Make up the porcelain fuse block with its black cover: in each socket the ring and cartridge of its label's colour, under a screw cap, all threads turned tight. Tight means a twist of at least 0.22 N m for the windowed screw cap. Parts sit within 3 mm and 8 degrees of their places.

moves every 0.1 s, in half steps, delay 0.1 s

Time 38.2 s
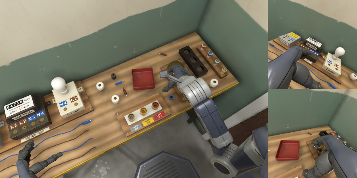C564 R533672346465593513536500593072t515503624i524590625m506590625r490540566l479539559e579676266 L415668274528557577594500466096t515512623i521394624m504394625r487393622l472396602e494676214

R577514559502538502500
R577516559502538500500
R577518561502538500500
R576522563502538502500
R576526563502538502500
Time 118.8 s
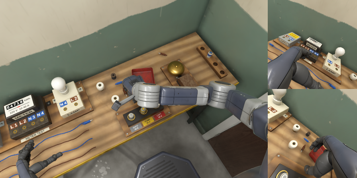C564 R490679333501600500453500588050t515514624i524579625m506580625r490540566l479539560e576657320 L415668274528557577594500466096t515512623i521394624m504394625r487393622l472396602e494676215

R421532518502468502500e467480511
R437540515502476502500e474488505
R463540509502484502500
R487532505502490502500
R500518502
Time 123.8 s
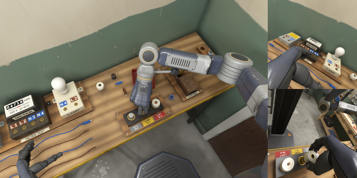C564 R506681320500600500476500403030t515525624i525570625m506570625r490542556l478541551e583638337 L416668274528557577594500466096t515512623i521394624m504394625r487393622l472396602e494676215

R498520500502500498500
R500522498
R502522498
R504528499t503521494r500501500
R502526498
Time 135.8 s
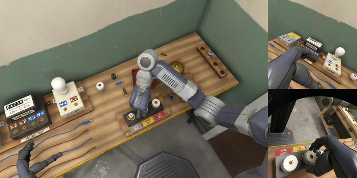C564 R505690320500600501480501402041t515519624i524574625m506575625r490540566l479539560e567664307 L415668274528557577594500466096t515512623i521394624m504394625r487393622l472396602e494676215

R502502498498416500500e483420588
R502500498500404500500e467406579
R502500498500396500500e452398561
R503500497500394500500e444402541
R503498497500414500500t500505500i500496500m500495500e453426521
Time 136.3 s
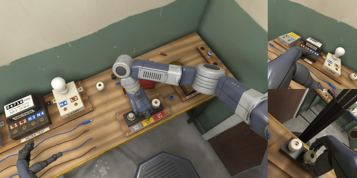C564 R505690320500600500563500422041t515519624i524574625m506575625r490540566l479539560e561641329 L415668274528557577594500466096t515512623i521394624m504394625r487393622l472396602e494676215

R505498497498454500500e474460509
R504500499498484500500t500505500i500496500m500495500
Rt500504500i500501500m500495500
Rt500502500i500499500m500498500
Rt501510498i499495499m500495498r500500498l500500498
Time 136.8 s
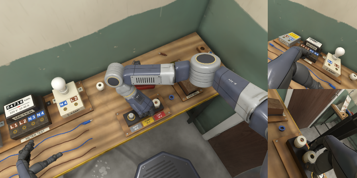C564 R505690320500600499584500445033t515524625i524572625m506571626r490540566l479539560e555631332 L415668274528557577594500466096t515512623i521394624m504394625r487393622l472396602e494676215

Rt502517495i499491498m500491496r500500497l501500497
R502500498502522500500t502519495i499490498m500489496e509496506
R504500499502564500500t501514496i499493498m500492497r500500497l501501497
R504500501500596500500t501515496m499491497r500500497e562526515
R504500501498608502500t502516496i498492499l500500498
R502500498500610502500t503519495i499491499m499490497r500500497l500500498
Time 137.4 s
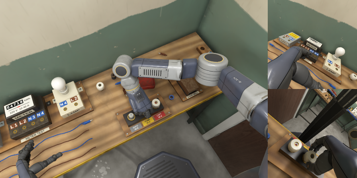C564 R505690320500600500545500411030t514525624i524571625m506570625r490540561l479540555e562634334 L415668274528557577594500466096t515512623i521394624m504394625r487393622l472396602e494676215

R502500498500610500500t503520494i499490498m500489496l500500498e598548492
R502500498500610500500t502522493i499489497m500488496r500501497l500501498
R502500498500610500500l500501498e601554468
R502500498500610500500t502522494
R502500498500610500500r499501498l500501499
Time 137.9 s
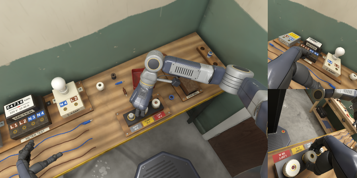C564 R506691320500600500447500415030t515526624i524570625m506570625r491541558l479541552e588647331 L416668274528557577594500466096t515512623i521394624m504394625r487393622l472396602e494676215

R500500498500610500500
R500500498500610500500e549552425
R500500498500610500500r500502499l500501499
R500500498500610500500
R500500498500610500500
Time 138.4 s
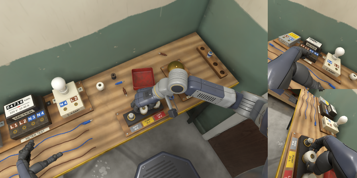C564 R506691320500600500400500502030t514525624i524570625m506569625r490542556l478542551e604662312 L416668274528557577594500466096t515512623i521394624m504394625r487393622l472396602e494676215

R498500498500610500500
R498500500500610498500
R500500500500608498500e438510495
R500500500502606498500
R500500500502608498500t505523493i498491498m500489497
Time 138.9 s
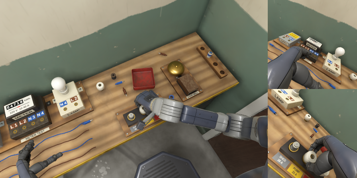C564 R506691320499600499449501586030t513524624i524569625m506569625r490543556l478542551e593672294 L415668274528557577594500466096t515512623i521394624m504394625r487393622l472396602e494676215

R500500500502598498500e411478542
R500498500500566498500
R500498500500538498500
R498498500500526498500e469498493
R498498500500524500500e470508461
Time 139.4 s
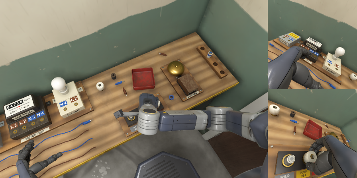C564 R505691320499600500509500600030t514525624i524569625m506569625r490543556l478542551e576669301 L415668274528557577594500466096t515512623i521394624m504394625r487393622l472396602e494676215

R498496500500526500500e467516434
R500498502500526498500e464514427
R500498502500524498500e464508431
R500498500500524498500t505522493m500490496e464502437
R500500500498518498500t502511497i499496499m500495498e472500457
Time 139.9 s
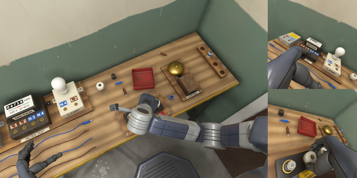C564 R505691320499600500534500594030t513524624i524569625m506569625r490543556l478542551e568672286 L415668274528557577594500466096t515512623i521394624m504394625r487393622l472396602e494676215

Rt500501500i500501500m500501500
R500498498500492500500t500499500i500502500m500502500
R500498498500478500500t501498500i500504500m500503500
R501500496498452498500t501498500i500504500m500504500
R503502497498420498500t500498500m500504500
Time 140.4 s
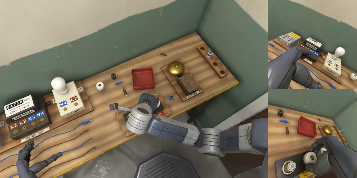C564 R505691320499600500529500596036t513520624i524571625m506571625r490543556l478542551e567673280 L415668274528557577594500466096t515512623i521394624m504394625r487393622l472396602e494676215

R505500497500400500500t500498500i500501500
R505498497500394502500
R503500497500394500500m500501500r500499502l500499501
R501500496500396500500t501500500i500501500r500498506l501497503
R500500498500398502500r500499504l500498504
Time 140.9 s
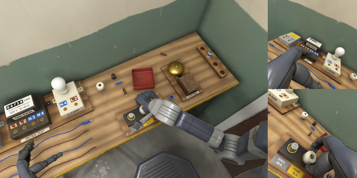C564 R506691320501600500441501580041t514518624i524573625m506575625r490542557l478542551e585676274 L416668274528557577594500466096t515512623i521394624m504394625r487393622l472396602e494676215

R502498500500398502500r500497504l501498506
R502500500500396502500r500498504
R502500498502394502500l501500504
R502498498502392500500l500500502
R500498498500392500500r500500502l500500502
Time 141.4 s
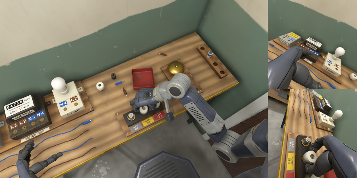C564 R506691320500600500400500497041t514518624i524574625m506575625r490539564l479539558e583676277 L415668274528557577594500466096t515512623i521394624m504394625r487393622l472396602e494676215

R500498500500392500500
R502498500500394500500r500501501
R502498498500402500500r500501501
R502500498500420500500e457470548
R500498498500436500500e477472550
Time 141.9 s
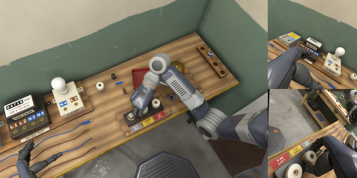C564 R505691320500600500445500416041t514518624i524574625m506575625r490540566l478539560e569670296 L415668274528557577594500466096t515512623i521394624m504394625r487393622l472396602e494676215

R499498496500440502500e501466570
R502500498500434500500e512454588
R504500501500426500500e502438595
R504500501500418500500e489424590
R502500498500406500500e472408582
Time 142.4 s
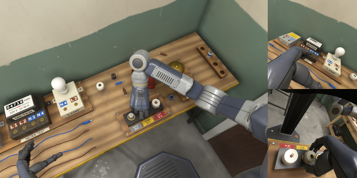C564 R505691320500600500507500400041t514518624i524574625m506575625r490540566l478539560e567658316 L415668274528557577594500466096t515512623i521394624m504394625r487393622l472396602e494676215

R503500497500398500500e455400566
R503500497500396500500e445402546
R503500497500406500500t501505500i500495500m500495500e448420526
R502500498498444500500i500491500e467452511
R502500498498480500500t500505500i500496500m500495500
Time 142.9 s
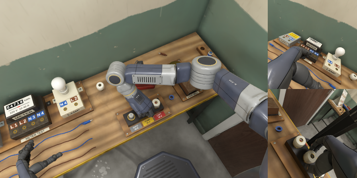C564 R505691320500600500581500442037t515520624i524572625m506573625r490540566l478539560e556634331 L415668274528557577594500466096t515512623i521394624m504394625r487393622l472396602e494676216

Rt500504500i500502500m501500500
Rt500500499i500499500m501499500
Rt501508498i499493499m500495498r500500499l500500499
Rt502515496i499489498m500491497r500500497l501500497
R504500499500514500500t502520495i499487497m499488496e505496505
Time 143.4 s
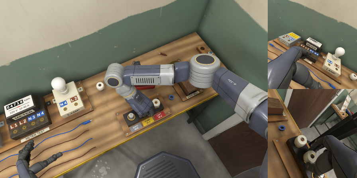C564 R505691320500600500583500445032t515524624i524571626m506571625r490540565l478539559e555632331 L415668274528557577594500466096t515512623i521394624m504394625r487393622l472396602e494676215

R504500501500554500500t503529490i498483495m499485494r500500497
R504500501502592500500t504532489i498482495m499484494r500500497l501500497e556524514
R504498499500608500500t504530489i498483495m500485494
R502498498500610502500t505532488i497482495m500484494r500500497e589542507
R502500498500610502500r500500497l500500498
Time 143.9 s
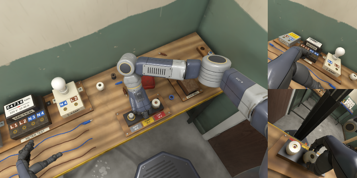C564 R505691320500600500530500405029t514525624i525569625m506569625r490540561l479539555e565636334 L415668274528557577594500466096t515512623i521394624m504394625r487393622l472396602e494676215

R502500498500610502500l500500498
R502498498500610500500e598554470
R502498498500610500500t504528490i498484495m500487495r499501498l500501498
R502500498500608500500t503522494i499487497m500489497
R503500497500608500500t503523493i499486496m500489496
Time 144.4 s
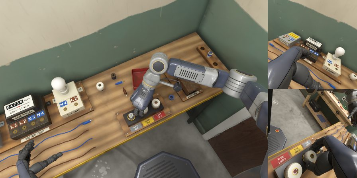C564 R506691320500600500434500425030t515525624i523570625m506569625r490540557l479540552e592650328 L416668274528557577594500466096t515512623i521394624m504394625r487393622l472396602e494676215

R503500497500610500500t504527491i498485495m499487495r500502499l500501499
R501500496500610500500t504530489i498483495m499485494
R500498498500608500500t505532488i497482495m499484494
R500498498500608500500m500485494r500501499l500501500e485550409
R498498498500610500500
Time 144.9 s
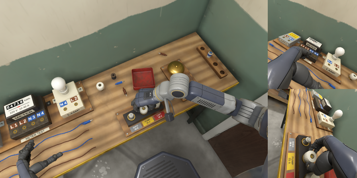C564 R506692320500600500401500517029t515525624i524569625m505569625r490542556l478541551e603666306 L416668274528557577594500466096t515512623i521394624m504394625r487393622l472396602e494676215

R498498498500610500500
R500498498500606500500e446512484
R500500498500606498500
R500500500500608498500
R502498500502600498500t511533488i498485495m499483494
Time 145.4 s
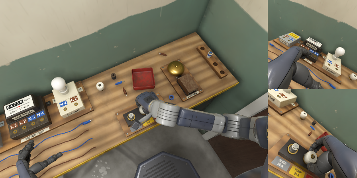C564 R505692319499600499461501592029t508525623i524567625m507570625r490543556l478542551e591673294 L415668274528557577594500466096t515512623i521394624m504394625r487393622l472396602e494676215

R504498501502562498500t516532488
R508496502500524498500t521530490i497489496m499483494
Rt523528491i497491497m499484494
Rt524527491
Rt515519495i498494498m499489496
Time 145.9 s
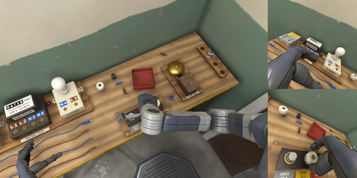C564 R505692320499600500496500600027t504526623i526565625m507571625r490543556l478542551e579670299 L415668274528557577594500466096t515512623i521394624m504394625r487393622l472396602e494676215

Rt503506499i499498499m500497499
Rt498499500i499500500m500501500
Rt498498500i499502500m500502500
Rt499497499i500503500m500504500
Rt500496499i500504500m500505500r500500501
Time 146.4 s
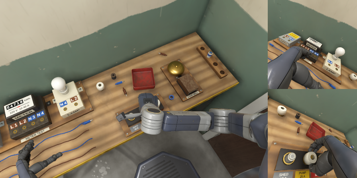C564 R505691320499600500497500600032t503523623i526568625m507572625r490543556l478542551e579670300 L415668274528557577594500466096t515512623i521394624m504394625r487393622l472396602e494676215

Rt506494501i499506500r500497503l500499501
Rt509496502m499500500r500498506l501498505
Rt509499502i498503500r500499504l500498504
R502498498t506501501r500500506l501499506
R502492498
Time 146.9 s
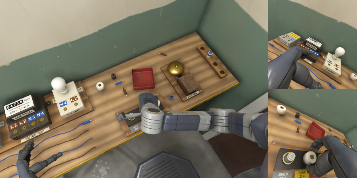C564 R505691320500600500497500600042t512518624i524574625m506575625r490541561l478540555e579670300 L415668274528557577594500466096t515512623i521394624m504394625r487393622l472396602e494676215

R500478498t502500500r500500504l501499504e490490518
R495462503500498500500t501496500i500505500m500505500l500500502
R476446517500488500500l500500501
R454442531500476500500r500500501
R438454542500466500500
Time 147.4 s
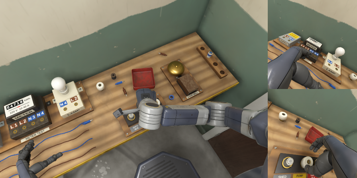C564 R501682322500600500491500600048t514516624i524579625m506579625r490541565l479539559e574667305 L415668274528557577594500466096t515512623i521394624m504394625r487393622l472396602e494676215

R430468549500464500500
R428480548500462500500
R431488547500462502500
R433496547502462502500e483468531
R433502545502462502500e483466531
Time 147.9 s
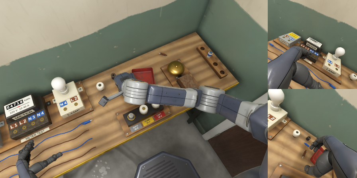C564 R482676335501600499458501591050t514515624i524579625m506580625r490540566l479539559e565657316 L415668274528557577594500466096t515512623i521394624m504394625r487393622l472396602e494676215

R433506547500462502500
R433510547500462502500
R431518547502462502500
R433528547502462502500
R440540542502466502500
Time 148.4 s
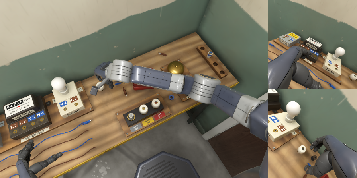C564 R462679348501600500429501570050t514515624i524579625m506580625r490540566l479539559e559648323 L415668274528557577594500466096t515512623i521394624m504394625r487393622l472396602e494676215

R449546536502472502500
R469546522500480502500
R490536510500490502500
R502522502502496502500
hold
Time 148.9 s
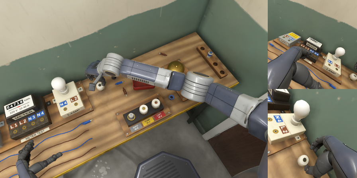C564 R452689354500600499417501556050t514515624i524579625m506580625r490540566l479539559e551642322 L415668274528557577594500466096t515512623i521394624m504394625r487393622l472396602e494676215

hold
R502498498500500500500
R502504498
R502518498
R504536499
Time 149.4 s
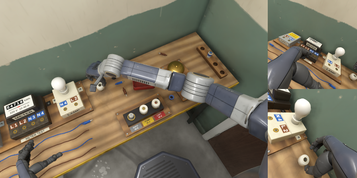C564 R453690354500600500417500555050t514515624i524579625m506580625r490540566l479539559e551643322 L415668274528557577594500466096t515512623i521394624m504394625r487393622l472396602e494676215

R506544499
R504544499t501506500i500496501m500495500
R502534498t501513500i500489501m500488500
R502522498500498500500i500488500m500488500
R504510499t500502500i500499500m500499500
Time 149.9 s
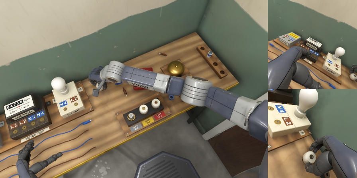C564 R453701354500600500416500555035t515522625i524573626m506572625r490540566l479539559e551646319 L415668274528557577594500466096t515512623i521394624m504394625r487393622l472396602e494676215

R504504499500502500500t500506498i499499499m500499499r500500499l500500499
Rt501516495i499495498m500495497r500500497l500500497
Rt502521494i499490498m500490497l501500497
Ri499490498r500500497
Rt502519495i499488498m500489497r500500497l501501498
Rl500500498
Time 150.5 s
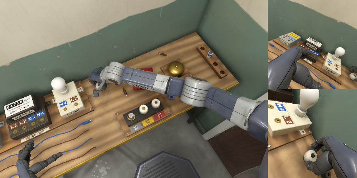C564 R453702354500600500417500555030t515526623i524571625m506571625r490540563l479539557e551646319 L415668274528557577594500466096t515512623i521394624m504394625r487393622l472396602e494676215

Rt502520495r500500497l500500498
R504498499t502521494r500500497l500500498
hold
Rr500501497l500501498
hold
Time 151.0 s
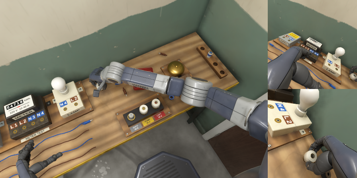C564 R453702354500600500417500555030t515525624i524570625m506570625r490540559l479540553e551646319 L415668274528557577594500466096t515512623i521394624m504394625r487393622l472396602e494676215

hold
R504484499r499501499l500501499
R507468495
R515450485500498500500e519498516
R529438471500494500500r500501499
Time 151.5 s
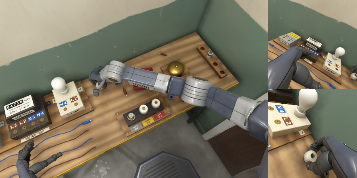C564 R453699354500600500417500555030t515526624i524570625m506570625r490542557l478541552e552646320 L415668274528557577594500466096t515512623i521394624m504394625r487393622l472396602e494676215

R545432454500490500500
R556434440500488500500
R563442434500488498500
R566450428500486498500
R569458427498486500500e548524494
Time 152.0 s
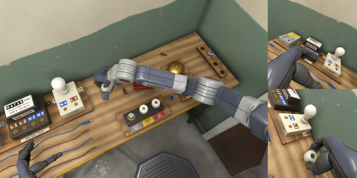C564 R465682342500600500412500548030t515526624i524570625m506570625r490543556l478541551e564651322 L415668274528557577594500466096t515512623i521394624m504394625r487393622l472396602e494676215

R571464425498486500500e547524490
R574474422498486498500e545528481
R572486421498486498500e544532475
R566502430498488498500
R556518440500490498500
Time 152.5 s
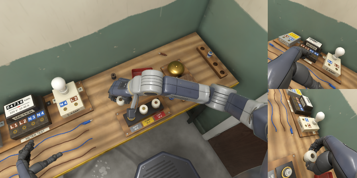C564 R484674322500600500407500537030t515526624i524570625m506570625r490543556l478541551e577660317 L415668274528557577594500466096t515512623i521394624m504394625r487393622l472396602e494676215

R535528460
R518530481498490500500
R508518493498456500500
R502506498498420498500
R502500502500402500500
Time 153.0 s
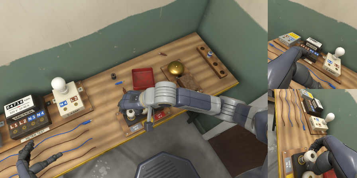C564 R492680313501600500402501519030t515526624i524570625m506570625r490543556l478541551e586666310 L415668274528557577594500466096t515512623i521394624m504394625r487393622l472396602e494676215

R502498502500398502500
R502498500498400502500
R500496498498400500500
R500496498500398500500
R500498500500398502500
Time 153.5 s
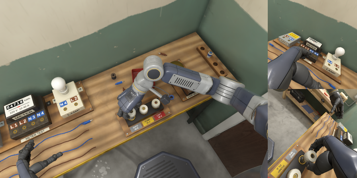C564 R493681313502600500426502433030t515526624i524570625m506570625r490543556l478541551e581654325 L416668274528557577594500466096t515512623i521394624m504394625r487393622l472396602e494676215

R500498500500400502500e422438528
R500498498500400502500
R502498498500400500500
R500498498500406500500
R500498498500442500500
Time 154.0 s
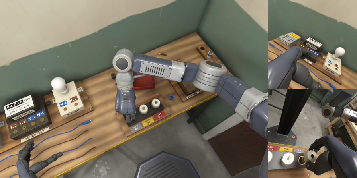C564 R492680313500600501511501401030t515526624i524570625m506570625r490543556l478541551e559638330 L415668274528557577594500466096t515512623i521394624m504394625r487393622l472396602e494676215

R502498498500480500500
hold
R504500501
R502502500
R502510498
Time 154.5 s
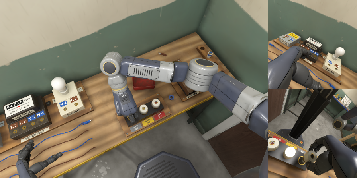C564 R492680313500600500536500407030t515526624i524570625m506570625r490543556l478541551e553634329 L415668274528557577594500466096t515512623i521394624m504394625r487393622l472396602e494676215

R502520498502500500500
R502524500
R502524500
R502526500e497500497
R502534500
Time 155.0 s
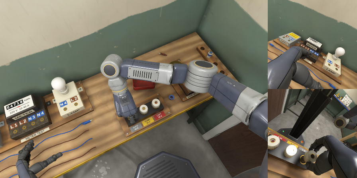C564 R492684313500600501536501407030t515525624i524570625m506570624r490543556l478541551e553635328 L415668274528557577594500466096t515512623i521394624m504394625r487393622l472396602e494676215

R502530500
R502516500500508500500
R504506499502544500500
R506502499502586500500
R506502501500606502500e598558502
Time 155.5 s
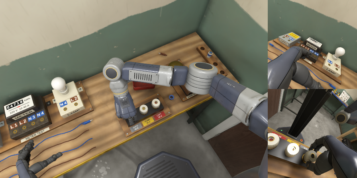C564 R491690313501600502524501403030t515526624i525570626m506570625r490543556l478541551e556638328 L415668274528557577594500466096t515512623i521394624m504394625r487393622l472396602e494676216

R504502501500610502500
R504502499500610500500
R504502499500610500500t504520495i497488497
R502502498500612502500e577562447
R502502498500612502500
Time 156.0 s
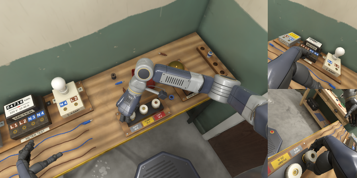C564 R492690313502600501431502427030t514526624i524570626m506571625r490543556l478541551e580655323 L415668274528557577594500466096t515512623i521394624m504394625r487393622l472396602e494676215

R502502498500610502500
R502500498500610502500
R502500498500610500500
R502500498500610500500
R502500500500612502500
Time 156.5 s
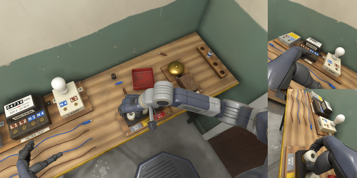C564 R492690313501600499402501520030t516526624i523571625m506570625r490543556l478541551e589669304 L416668274528557577594500466096t515512623i521394624m504394625r487393622l472396602e494676215

R502500500500612502500
R502500500500612500500e430488512
R500500500502610500500
R500500500502610500500
R500500500500602500500t502516496i499492498m500494498
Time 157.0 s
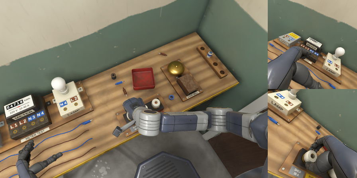C564 R492690313499600498466501594030t516525624i523570625m506570625r490543556l478541551e573669301 L415668274528557577594500466096t515512623i521394624m504394625r487393622l472396602e494676215

R502500500500564500500t501506499i500497500m500498500
Rt501499500i500501500m500501500
R502500500502492500500t501498500i500502500m500502500
R502500500500472500500t501497500i500504500m500503500
R502498500500440500500t501497500i500504500m500504500e550512513
